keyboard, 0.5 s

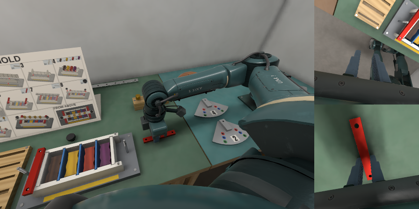R -7 445 288, 0 100 0, 30 0 -95, 17. L -421 228 2, 1 100 0, 84 -1 54, 27. Base. Camera 466, 0 69 72, 100 0 0

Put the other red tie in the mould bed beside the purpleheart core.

R> a13 r85 s9 q10 x17
